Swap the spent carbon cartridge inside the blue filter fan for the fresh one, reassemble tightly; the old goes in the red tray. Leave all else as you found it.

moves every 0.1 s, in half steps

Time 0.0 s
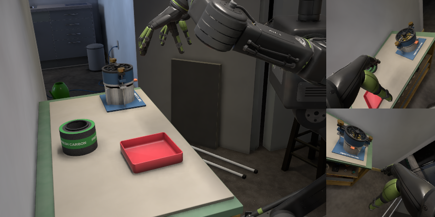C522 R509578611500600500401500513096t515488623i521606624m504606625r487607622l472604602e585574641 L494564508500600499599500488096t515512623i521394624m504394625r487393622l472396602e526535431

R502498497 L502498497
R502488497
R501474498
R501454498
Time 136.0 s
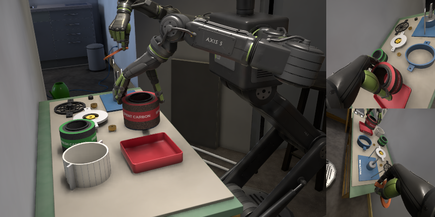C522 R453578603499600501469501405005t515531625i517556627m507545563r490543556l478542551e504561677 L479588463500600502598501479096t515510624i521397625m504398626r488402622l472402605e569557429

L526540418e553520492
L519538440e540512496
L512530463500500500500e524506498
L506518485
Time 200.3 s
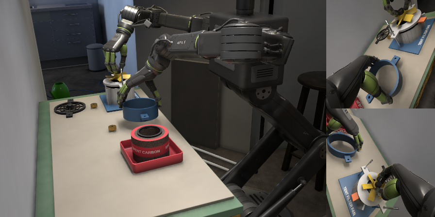C522 R449591564495600497439494421018t515530624i523564625m506563625r490541557l478541551e485557658 L474609510500600499598500478096t515516621i522388621m504389623r488393621l472397603e540547441

R503474499m500502500l500499504 Lt498488502i498514504m502510501
R503476499e501484498
R503484499r500500502l501500502
Rr500500502 Lr500506502
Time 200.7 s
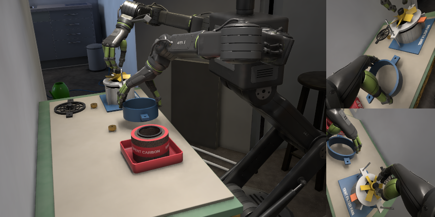C522 R449587564495600496439494421020t515529624i523564625m506565625r490541562l478540556e485554657 L474609510500600499598500478096t515517620i521388621m504389623r488393621l472397603e540547441

Rr500500502
Rt500503501i500496500m500495500r500500503l500500503
hold
Rt500504500i500495500m500494500
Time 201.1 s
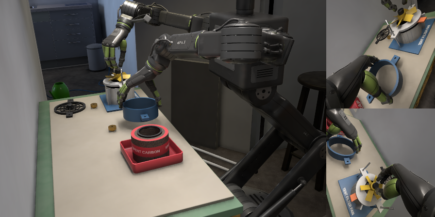C522 R449587564495600497439494421015t515531625i524561625m506561626r490541566l479539559e485554657 L474608510500600499598500478096t515517620i521389621m504389623r488393622l472397603e540547441

Rt500506500i500495500m500494500
Ri500495500m500494500 Lt497489502
Rt500505500i500495500m500494500
Rt500505500i500495500m500495500
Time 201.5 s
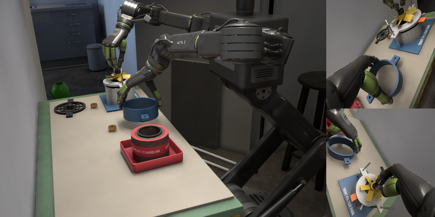C522 R449587564495600497439494421002t515537625i524555625m506554626r490541566l479539560e485554657 L474608510500600499598500478096t515517620i521389621m504389623r488393622l472397603e540547441

Rt500505500i500495500
Rt500502499i500499499m500498499
Rt501507498i499496499m500496498r500500499l500500499
Rt501514494i498493497m500493496r500500497l500500497
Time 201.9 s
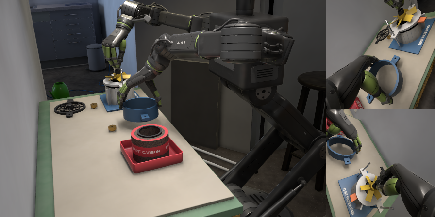C522 R449587564495600497439494421000t515542624i523551625m506550625r490541565l478539559e485554657 L474608510500600499598500478096t515517620i521389621m504389623r488393622l472397603e540547441

Rt502521491i497490496m499490494l501500497
Rt501512496i499494498m499494497r500500497l501501497
Rt500502500i500498500m499498500r500500497l501501498 Lt498489502m501510502
Ri500499500m500499500l500500498
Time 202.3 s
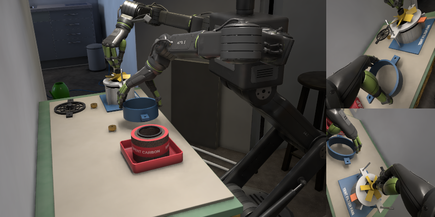C522 R449587564495600497439494421000t515542624i524551626m506550625r490541561l479540555e485554657 L474609510500600499598500478096t515517620i521389621m504389623r488394622l472397603e540547441

R503504499t501502499r500500497l500500498
R503512499m500499499r499501498
R502518501i500498499r499501500l500500501
R502518501m500497499l500500501
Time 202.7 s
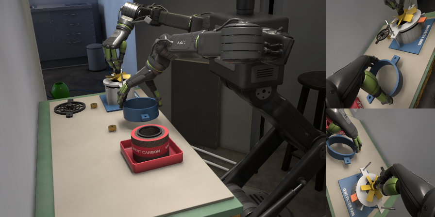C522 R449588563494600496439493421000t516541624i524551625m506550625r490541560l479540554e485555658 L474608510500600499598500478096t515517620i521389621m504389624r488394622l472397603e540547441

R502526501t500507498i499497499m500496499r500500501l500500501
R502532501r500500501
R501532503l501500501
R501528503
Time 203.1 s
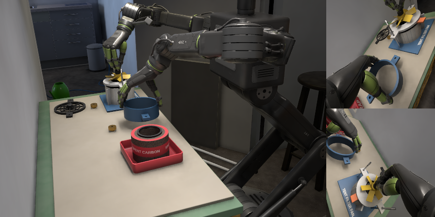C522 R450589563493600495439492421000t515541624i523550625m506549625r490541561l479540555e486555658 L475608510500600499598500478096t515517620i521389621m504389624r488394622l472397603e540547441

R501514503
R501498503 Lm501511502r501506502
R502484501
R502470501m500498498
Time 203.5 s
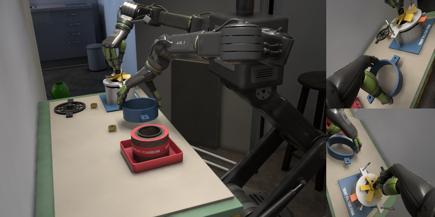C522 R449587563495600497439494421000t515542624i523551625m506549625r490541561l479540556e485555657 L474609510500600499598500478096t515517620i521389621m504390624r488394622l472397603e540547441

R504474500t500507498
Rt501509497i499496498m499497498
Rt501510497i499495498m499496498l500500499
Rt501511496i499494498m499495498r500500499
